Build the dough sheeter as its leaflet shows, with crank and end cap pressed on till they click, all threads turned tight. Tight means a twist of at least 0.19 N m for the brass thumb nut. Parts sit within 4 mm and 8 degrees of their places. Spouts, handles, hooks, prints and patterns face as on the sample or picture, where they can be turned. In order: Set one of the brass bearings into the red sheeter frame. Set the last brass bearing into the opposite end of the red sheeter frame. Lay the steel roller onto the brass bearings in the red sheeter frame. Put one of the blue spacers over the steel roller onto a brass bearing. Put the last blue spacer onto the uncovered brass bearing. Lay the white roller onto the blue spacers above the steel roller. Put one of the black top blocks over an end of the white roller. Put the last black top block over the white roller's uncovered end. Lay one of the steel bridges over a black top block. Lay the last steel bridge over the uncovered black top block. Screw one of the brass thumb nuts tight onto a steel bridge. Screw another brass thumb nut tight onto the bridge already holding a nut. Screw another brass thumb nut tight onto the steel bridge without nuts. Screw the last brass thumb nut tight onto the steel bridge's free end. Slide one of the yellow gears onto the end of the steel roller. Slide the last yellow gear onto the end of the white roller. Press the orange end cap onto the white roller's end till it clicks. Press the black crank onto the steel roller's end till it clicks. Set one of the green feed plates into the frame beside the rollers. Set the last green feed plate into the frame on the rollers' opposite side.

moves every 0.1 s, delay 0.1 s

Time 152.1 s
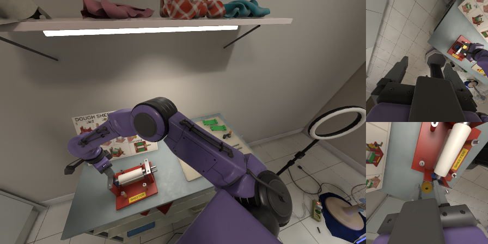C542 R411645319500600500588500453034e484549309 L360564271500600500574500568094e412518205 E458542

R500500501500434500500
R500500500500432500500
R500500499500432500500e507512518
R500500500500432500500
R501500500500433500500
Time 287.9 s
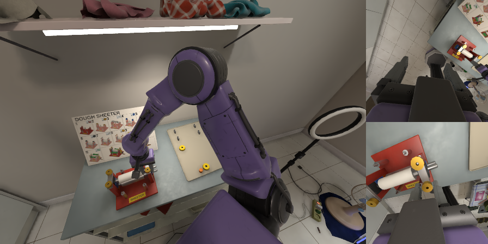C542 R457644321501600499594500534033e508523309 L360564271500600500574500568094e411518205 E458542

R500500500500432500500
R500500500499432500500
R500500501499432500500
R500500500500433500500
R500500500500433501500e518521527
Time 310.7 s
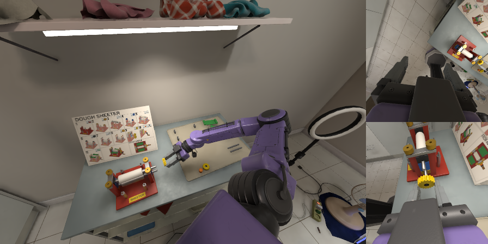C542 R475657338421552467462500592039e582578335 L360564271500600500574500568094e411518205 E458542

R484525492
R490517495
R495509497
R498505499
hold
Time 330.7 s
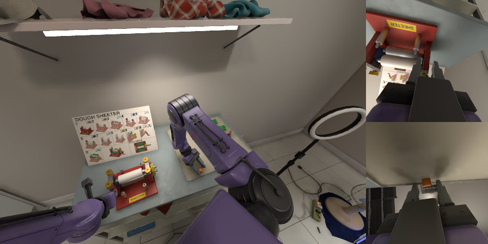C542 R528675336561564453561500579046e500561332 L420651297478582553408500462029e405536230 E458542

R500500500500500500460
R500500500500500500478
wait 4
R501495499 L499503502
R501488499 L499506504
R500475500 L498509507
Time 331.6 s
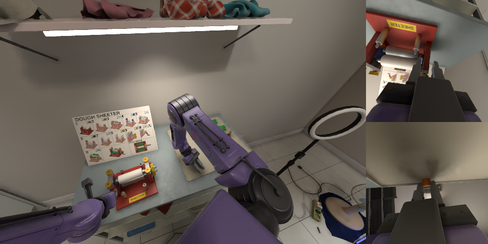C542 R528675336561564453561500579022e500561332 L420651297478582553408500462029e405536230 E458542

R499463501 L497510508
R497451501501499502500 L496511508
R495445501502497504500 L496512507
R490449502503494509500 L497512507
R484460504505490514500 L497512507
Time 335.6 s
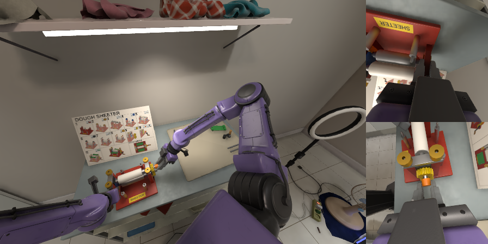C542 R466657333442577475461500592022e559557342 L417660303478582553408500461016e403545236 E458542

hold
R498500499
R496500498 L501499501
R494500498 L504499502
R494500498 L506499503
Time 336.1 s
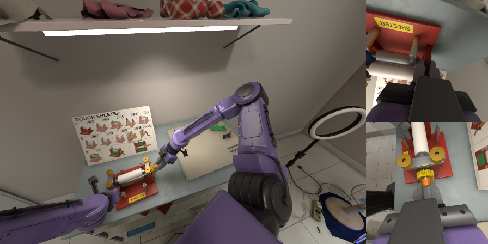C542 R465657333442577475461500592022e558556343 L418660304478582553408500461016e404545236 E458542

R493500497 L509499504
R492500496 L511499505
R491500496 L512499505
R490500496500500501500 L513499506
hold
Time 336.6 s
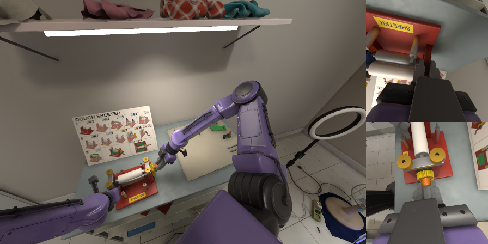C542 R465657333443578476462501592022e557555343 L418660304478582553408500461016e404545237 E458542

L514499506
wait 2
R493501497 L510499504
R495501498 L506499503
R498501499 L503499501e503498501
R502501501 L501499500
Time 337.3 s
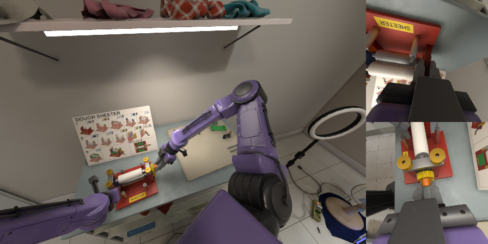C542 R465657333443578476462500592022e556555343 L418660304477582553408500461016e404545236 E458542

R504501501 L500499500
R505501502
R505500502
hold
R503500501
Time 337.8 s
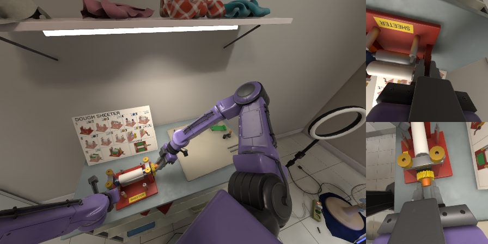C542 R465657333442577476462500592022e558556342 L417660304478582553408500461016e404545236 E458542

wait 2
R500500500
R497501499
hold
R497501499500500500511
R499500499
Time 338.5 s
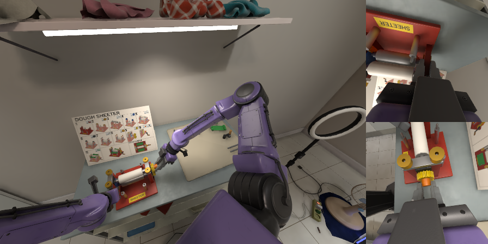C542 R465657333442577476462500592022e557556342 L417660303478582553408500461016e404545236 E458542

hold
hold
hold
hold
hold
hold
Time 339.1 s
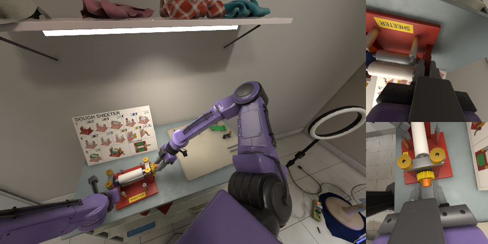C542 R465657333442578476462500592033e557556342 L418660303478582553408500462016e404545236 E458542

R505500502
R511500505
R520499509
R525497510
R523494509500500499500
R518491508501500498500
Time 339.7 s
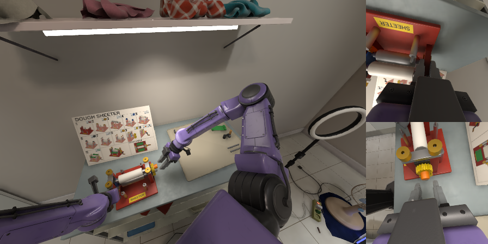C542 R471656336442577476462500592033e566557340 L417660303478582553408500462016e404545236 E458542

R519491511503500494500
R526493516504500490500
R539497524507500483500
R551500532509500478500
R562501539511500474500
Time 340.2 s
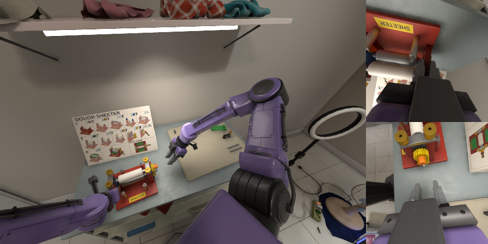C542 R483653342453586480462500592033e566545335 L417660304478582553408500462016e404545236 E458542

R568500543511500471500
R571499545512500470500e467464485
R572498546512500469500e461470487
R573498546513500469500e457477490
R574498546513500468500e452484494
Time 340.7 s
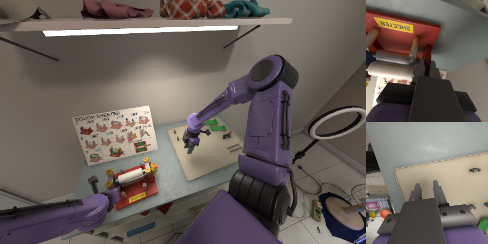C542 R513653361493600496462500592033e553530329 L417660303478582553408500461016e404545236 E458542

R573496546513500468500
R573495546513500469500
R572494546513500469500
R572494545513500469500
R571493545513500469500
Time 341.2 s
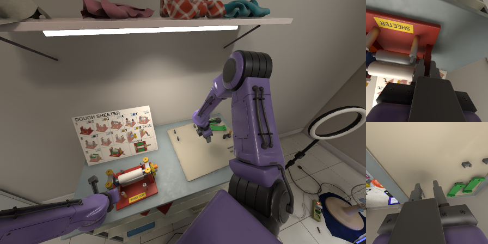C542 R542652379533593513462500593033e536529329 L418660303478582553408500461016e404545236 E458542

R570493544513500469506
R567494543512500470500e458548517
R562497540511500472500
R553506534510499476500
R543517527508499481500
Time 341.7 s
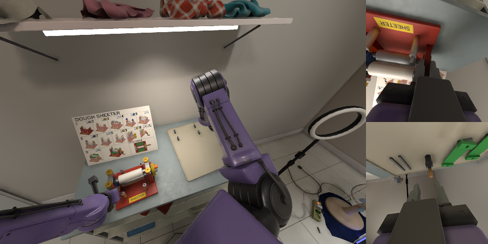C542 R572649398570566527464501593039e517546335 L418660303478582553408500462016e404545236 E458542

R528526518506499487500
R516529510504499492500
R506525504
R502518501
R500509500
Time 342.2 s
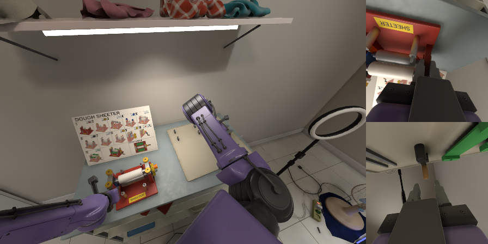C542 R585659406581548532463500593039e513569341 L417660303478582553408500462016e404545236 E458542

R500505500500500500500
hold
hold
R500500499
hold
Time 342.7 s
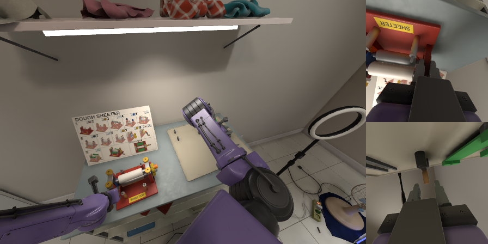C542 R585661406581548532463500593039e513570341 L417660303478582553408500462016e404545236 E458542

hold
R501505500
R502511500
R502520499
R502524499
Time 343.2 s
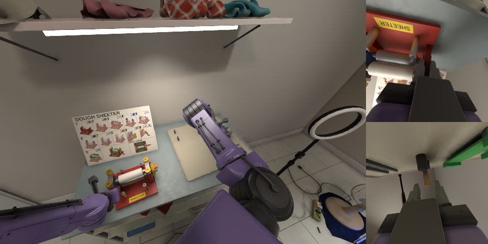C542 R585663406581548532463500593039e513572341 L418660303478582553408500462016e404545236 E458542

R501522499
R500516500
hold
R500503500
hold
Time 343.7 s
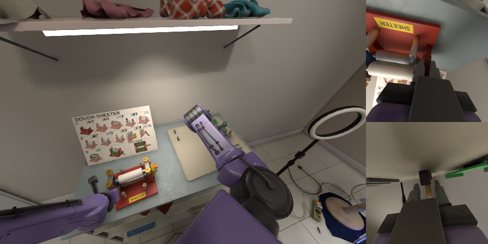C542 R585671406581548532463500593039e514579342 L417660303478582553408500462016e404545236 E458542

hold
R500500500500500500462
hold
hold
hold
hold
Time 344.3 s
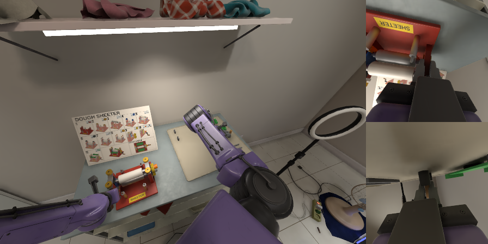C542 R585671406581548532463500593013e514579342 L417660303478582553408500462016e404545236 E458542

hold
R500495500
R500488500
R500474500
R499463499e499464497
R495451497499500502500e498450493
R491446493498500504500e501441489
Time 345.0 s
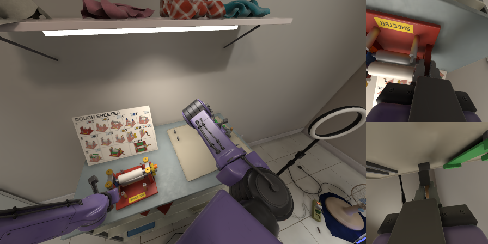C542 R585659405581549533463500593013e513568341 L417660304478582553408500462016e404545236 E458542

R481451487496500508500
R470464480495500512500
R456482472492500518500
R446498466491500523500
R437508461489500526500
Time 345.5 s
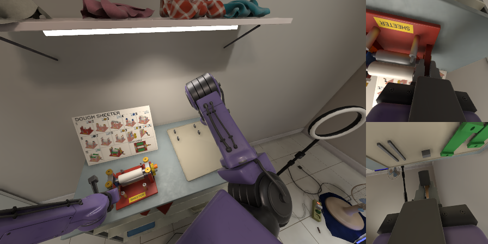C542 R571645396569567528462500592013e517541333 L417660304478582553408500461016e404545236 E458542

R433513458488500528500
R431514457488500528500
R430514456488500529500e548476492
R430513456488500529500
R429512456487500529500
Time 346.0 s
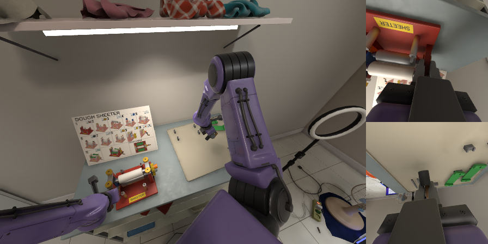C542 R544650379539591517462500592013e529529327 L417660304478582553408500462016e404545236 E458542

R429512456487500529500
R428511455488500529500
R428510455488500529500
R429508455488500529500
R429508456488500529500
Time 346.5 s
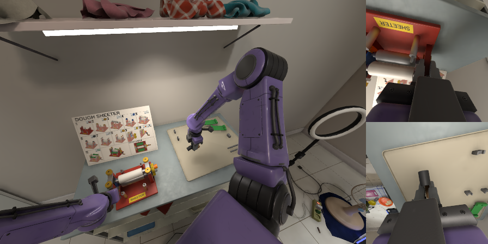C542 R513655360498600499462500592013e547529328 L417660303478582553408500462016e404545236 E458542

R431508456488500529500
R434510459489499526500
R440514463490500523500
R450522471493500516500
R460530479496501510500
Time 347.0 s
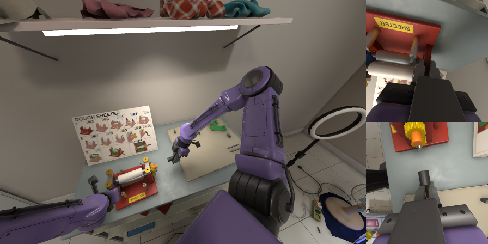C542 R485659342462591483461500592013e557542336 L417660303478582553408500462016e404545236 E458542

R471532486
R478530490
R486522493
R491515496500500501500
R496507498
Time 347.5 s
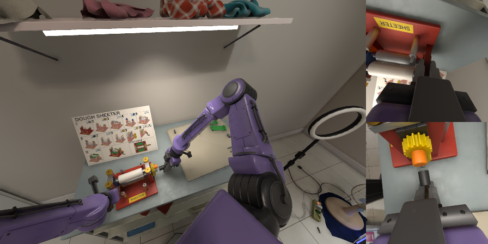C542 R474672336456588481461500592013e546555344 L418660303478582553408500462016e404545236 E458542

hold
hold
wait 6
R500500500
R499501500
R497501499
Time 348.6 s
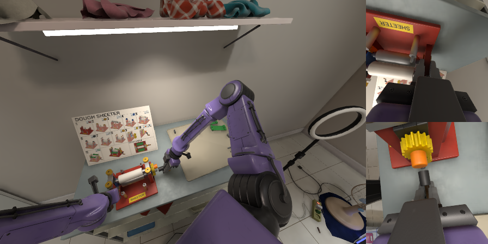C542 R473673336456588481461500592013e546556344 L417660303478582553408500462016e404545236 E458542

R496501498
R494500498
R494500497
R493500497
R494500497
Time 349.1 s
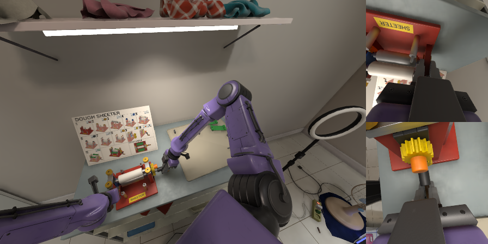C542 R471673335456588481461500592013e544556344 L417660303478582553408500462016e404545236 E458542

hold
R497501499500500500500
hold
hold
R498500499 L501499501
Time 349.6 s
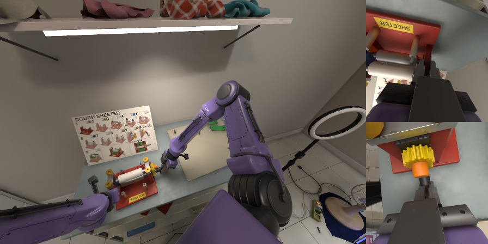C542 R469673335455587481461500592013e542556344 L417660303478582553408500462016e404545236 E458542

R496500498 L502499501
R494500497 L505499502
R493501497 L508499504
R491501497 L511499505
R489501496 L514499506
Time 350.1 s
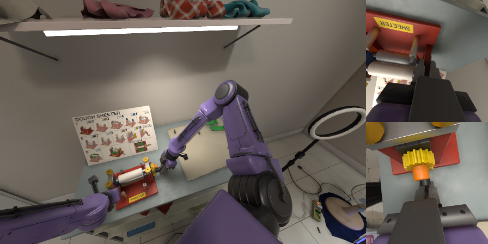C542 R469673335455588482462500592013e541555344 L418660304478582553408500461016e404545237 E458542

R489501495
R488501495
hold
R487501495
hold
hold
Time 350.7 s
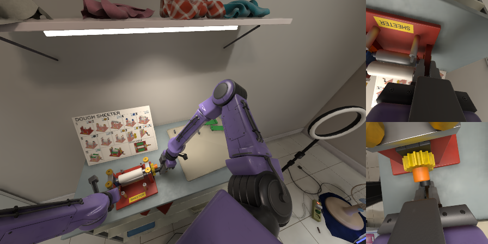C542 R468673335457588482461500592013e539554344 L417660304477582552408500460016e404545237 E458542

R490501496 L512499505
R493501497 L509499504
R497501499 L505499502
R501501500 L501499501
R503501501 L500499500
R505501502499500502500
R506501502
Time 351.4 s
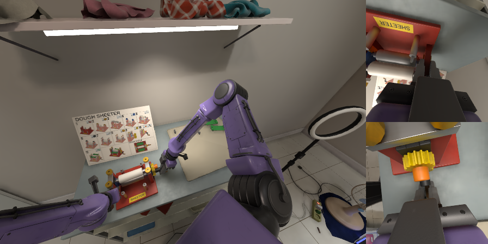C542 R469673334456588482461500592013e541555344 L418660304478582553408500461016e404545236 E458542

R504501502
hold
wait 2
R500501500
R498501499
R497501499
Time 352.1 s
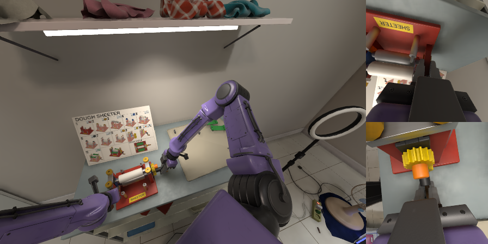C542 R469673335456588481461500592013e542555344 L417660304478582553408500461016e403545236 E458542

R497501499500500500511
hold
hold
hold
hold
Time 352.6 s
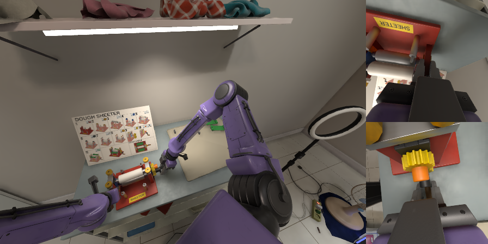C542 R468673334456588481461500592024e541555344 L418660303478582553408500461016e404545236 E458542

hold
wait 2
R506500502 L500499500500500500512
R512499504
R520494508
R525487510 L501500499
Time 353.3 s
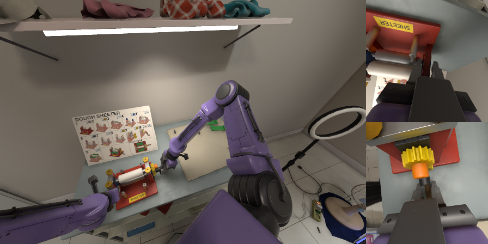C542 R471673335456588481461500592024e545555344 L417660304478582553408500461028e404545236 E458542

R521473509 L502496497
R515461506 L503491493
R510455507501498499500 L505482488
R513459512502495497500 L507475482e506476484
R523471523504491495500 L507469480e508470479
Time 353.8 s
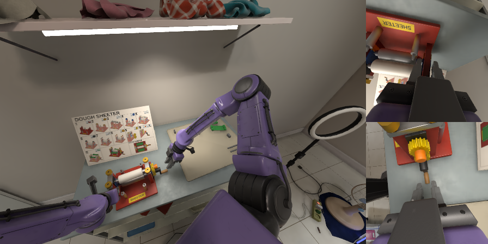C542 R478661338455588481461500592024e556548339 L418657301478582553408500462028e404542234 E458542

R534484534505486493500 L506467478e508469475
R544493546507482491500 L501467476e505469469
R550497554509479489500e520508497 L492468474500500500503e503471462
R554498558511478489500e517508497 L477473473
R555498559511477489500e514508498 L463479473500500500513
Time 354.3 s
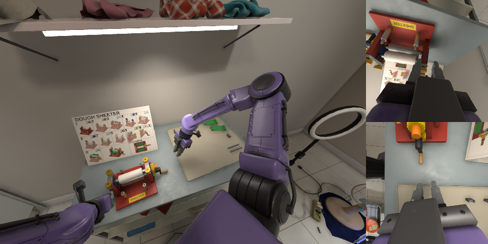C542 R492653354468593481442497582024e566546335 L419643292478582553408500462031e406529222 E458542

R556497560512477489500e510507499 L453486474
R556497561512477489500 L449490475500500500514
R556498561513478490500 L447492476
R556497562513478491500 L446492477499499500513
R555497562514478492500 L446492477
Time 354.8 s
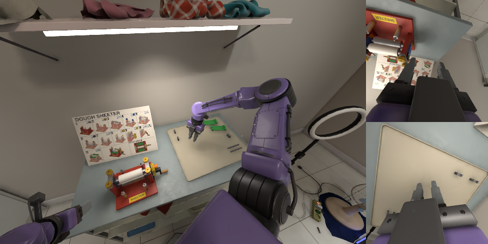C542 R519652382489599492416495554024e573551335 L398636279479582554407501462071e403524198 E458542

R555496562514477492500e510517501 L447492477500499501513
R555497562514477493500 L449492478500500501500
R554496562515477493516 L451493479500500501507
R552498560515478494500 L457494482
R548502556514479495500 L466495485500499500503
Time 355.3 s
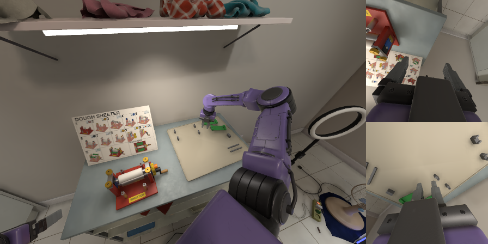C542 R543650409499599510402496521039e577559336 L376632270478582553408500462091e405521191 E458542

R540513548512483496500 L476496490
R531523538510486497500 L485498493
R520530525507491498500 L492499497499500500500
R511531515
R505525507503498499500 L499500500
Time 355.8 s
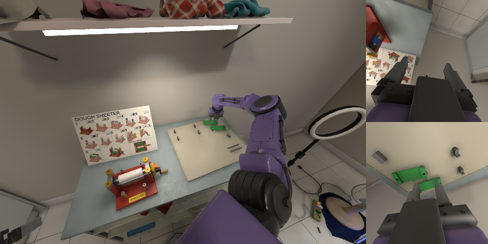C542 R557658426499597524400499499040e574568339 L367631266478582553408500461094e406521191 E458542

R502517503
R500508501
L500500499
hold
hold
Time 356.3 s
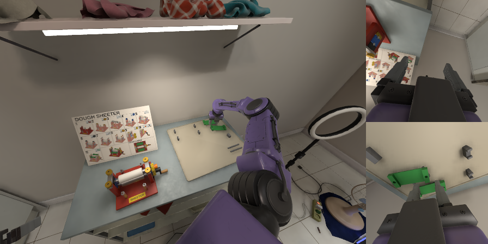C542 R558664427500597526400500498040e572570341 L367631266478582553408500461094e406521191 E458542

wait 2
R500505501
R500511501
R500520501
R500525501
R501523501
